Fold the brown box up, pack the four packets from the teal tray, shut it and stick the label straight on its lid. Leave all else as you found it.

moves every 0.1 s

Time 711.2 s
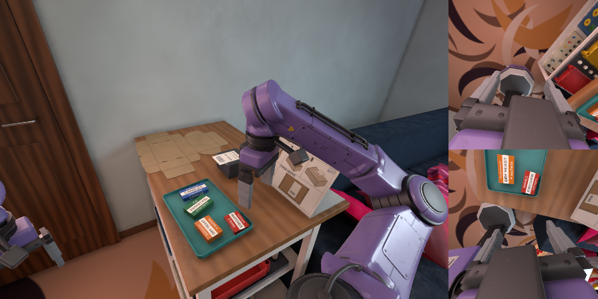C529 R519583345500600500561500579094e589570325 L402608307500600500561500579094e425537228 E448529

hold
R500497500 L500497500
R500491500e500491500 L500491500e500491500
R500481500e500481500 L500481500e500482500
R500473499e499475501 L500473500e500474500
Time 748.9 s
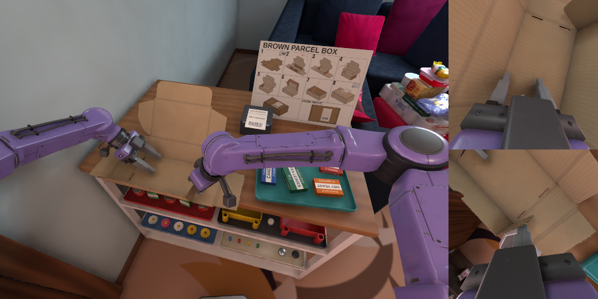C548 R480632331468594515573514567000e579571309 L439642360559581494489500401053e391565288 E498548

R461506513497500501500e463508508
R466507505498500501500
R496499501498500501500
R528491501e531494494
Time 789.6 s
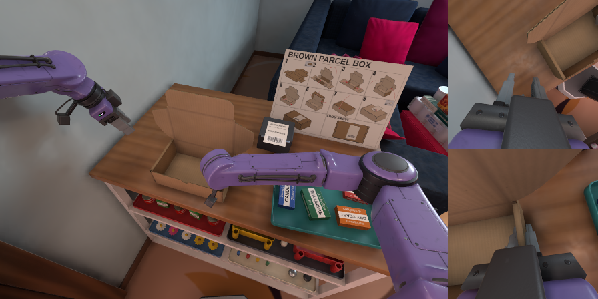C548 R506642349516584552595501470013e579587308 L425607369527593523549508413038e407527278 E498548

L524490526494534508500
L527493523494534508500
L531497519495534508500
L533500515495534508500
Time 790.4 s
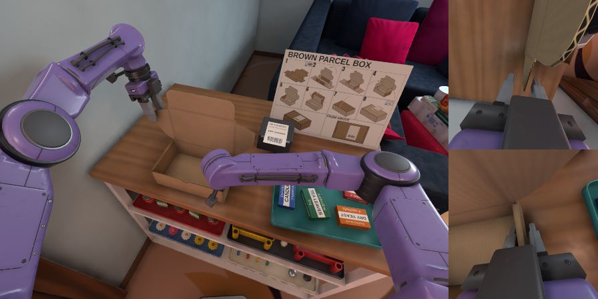C548 R506642349516584552595501469026e580586308 L445606380514599492470496405038e431552301 E498548

hold
L499500500500500500500
hold
hold
L501499500
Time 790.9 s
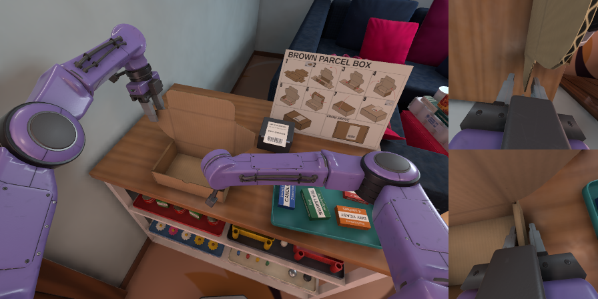C548 R506642349516584552595501469026e580587308 L446606381514599491468496405038e432553302 E498548

R500497500 L500496500
R500491500e500491500 L500490500e502492500
R500483500e500483500 L500482500e502485500
R500475500e500476500 L500474500e502479501
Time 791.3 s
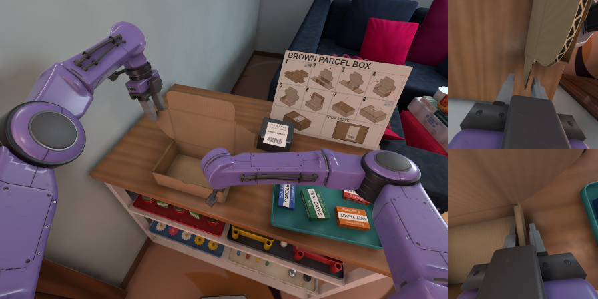C548 R506641349516584552595501469026e580586308 L446605381514599491468496405038e432553301 E498548

R500471500e500473500 L500471499e501477501
R500472500e500474500 L500473500e501477501
R500474500e500475500 L500475500e500476500
R500477500e500477500 L500477500e500477500
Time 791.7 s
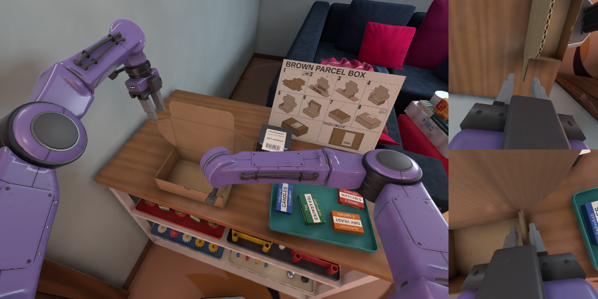C548 R506640349516584552595501469026e580585308 L446604381514599491468496405038e433553302 E498548

R500478500e500478500 L500478500e500478500
R500479500e499478500 L500479500e500478500
R500477500e499477500 L500477500e500477501
R500476500e500476500 L500476500e500476500
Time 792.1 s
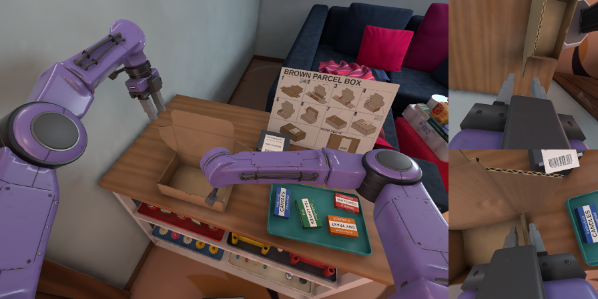C548 R506640349516584552595501469026e580584308 L446604381514599491468496405038e433552302 E498548

R500476500e500476500 L500476500e500476500
R500476500e500476500 L500476500e500476500
R500476500e500476500 L500476500e500475500
R500475500e500475500 L500475500e500475500
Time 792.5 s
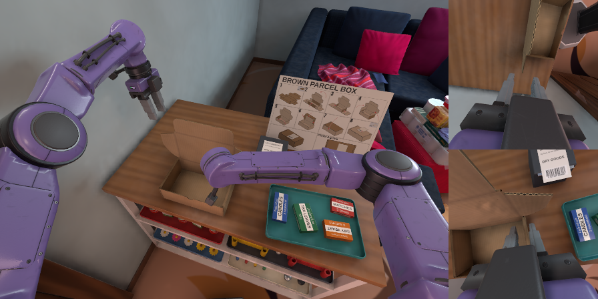C548 R506640349516584552595501469026e580584308 L446604381514599491468496405038e433552302 E498548

R500475499e500475500 L500475500e500475500
R500478499e500477500 L500478499e499475500
R500483499e499481499 L500483499e499477500
Le498484500
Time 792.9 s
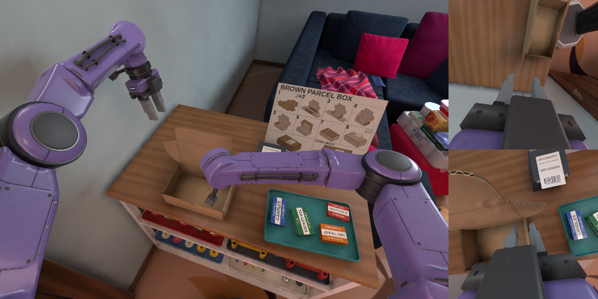C548 R506641349516584552595501469026e580586308 L446605381514599491468496405038e432553302 E498548

hold
hold
hold
hold
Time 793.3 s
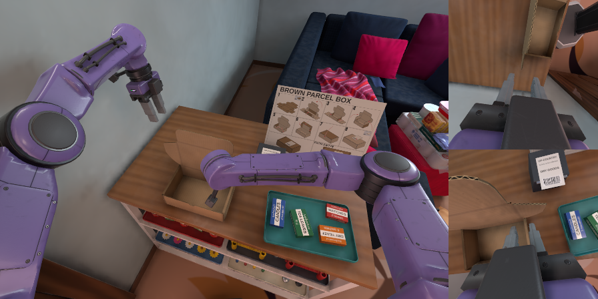C548 R506642349516584552595501469026e580586308 L446606381514599491468496405038e432553302 E498548

hold
R524508489496496500500
R548517479492492501510e554506478
R569524471488489501500e575508464
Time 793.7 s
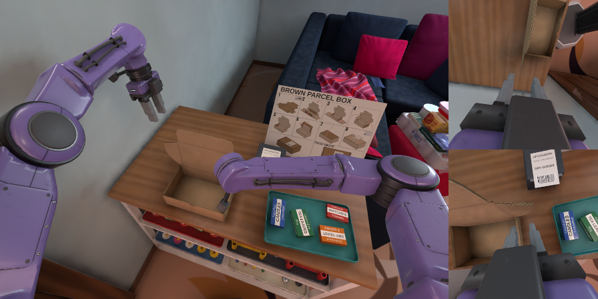C548 R516645344513587548597500474036e588587305 L446606381514599491468496405038e433553301 E498548

R574525468487489502531e576507454
R573526468487489501500e572503447
R572526467488488501520
R570526468488488501500
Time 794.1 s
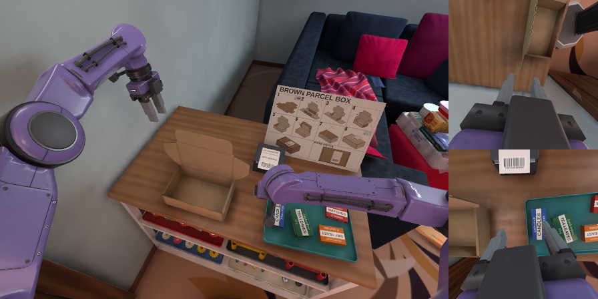C548 R541654334505593537599499488077e612589288 L446606381514599491468496405038e432553302 E498548

R571525468487488501500
R572526468487489501500
R569524469488490501500
R547517478492493501500
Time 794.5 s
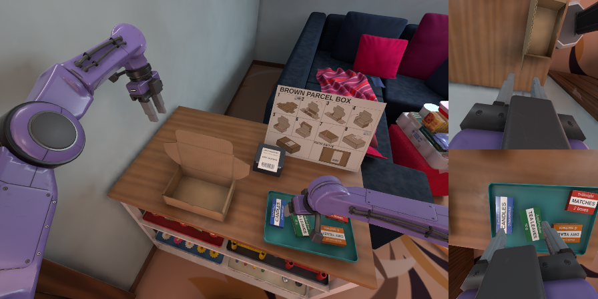C548 R565663323500597523600500502077e628584266 L446606381514599491468496405038e432553302 E498548

R523508489
hold
hold
hold
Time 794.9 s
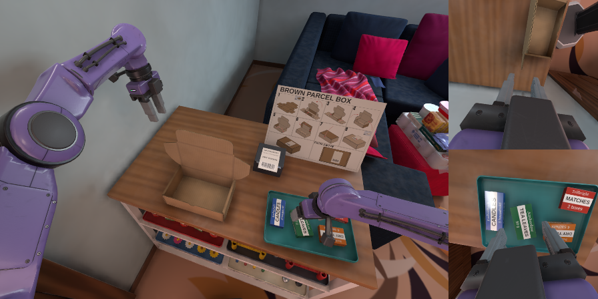C548 R568664321499598521600500504077e631582260 L446606381514599491468496405038e432553301 E498548

hold
hold
R501499499
R501498498
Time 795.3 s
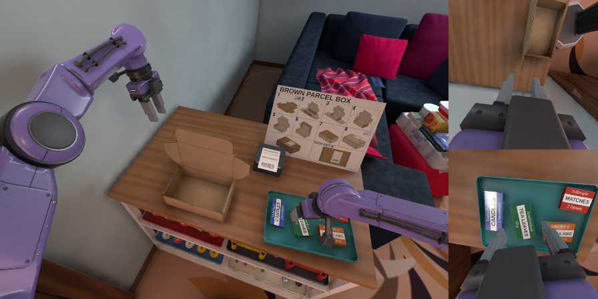C548 R568664321499598521600500504077e630582260 L446606381514599491468496405038e432553302 E498548

hold
hold
hold
R500515501499499500493
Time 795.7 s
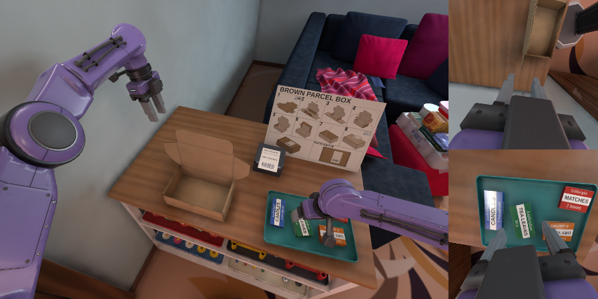C548 R569664321499598521600500504077e631582260 L446606381514599491468496405038e432553302 E498548

R499529502499498500500
R499537501
R499534501e495513509
R500527500e496513505
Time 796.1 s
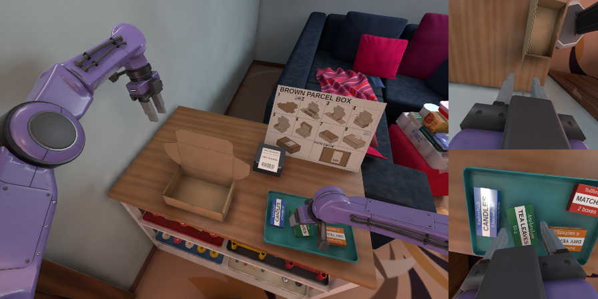C548 R568676321499598520600500505070e629585263 L446606381514599491468496405038e432553301 E498548

R500520499e496511504
R500511499e499503502
R500505500e499501502
hold
